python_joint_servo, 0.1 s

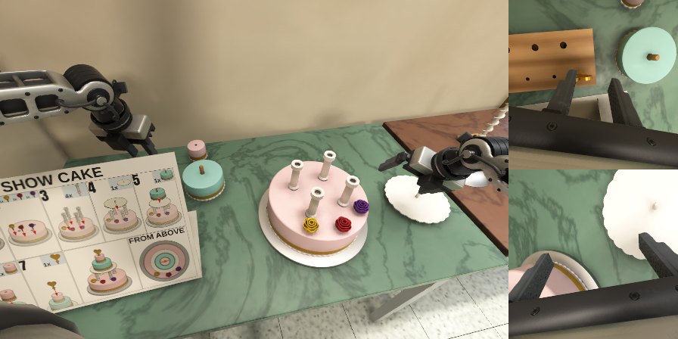R joints 61 34 -69 61 -108 52 32, 633 -219 111, 43 26 -87, -9 -94 -33, 110. L joints 84 78 -98 102 -105 64 39, 451 425 180, 27 6 -96, 20 -98 0, 41. Torso joints 464. Base. Head 18 46. Camera 116 25 578, 66 21 -72, 31 -95 0
right.servo_j([1.064, 0.598, -1.204, 1.073, -1.890, 0.909, 0.562])
right.gripper.move(0.110)
left.servo_j([1.475, 1.361, -1.716, 1.773, -1.825, 1.118, 0.684])
left.gripper.move(0.041)
torso.move(0.464)
base.move(0.000, 0.000, 0.000)
head.move(0.315, 0.806)

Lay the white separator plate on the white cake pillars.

right.servo_j([1.117, 0.579, -1.334, 1.009, -1.934, 0.880, 0.599])
left.servo_j([1.475, 1.362, -1.716, 1.773, -1.824, 1.120, 0.683])
head.move(0.313, 0.805)
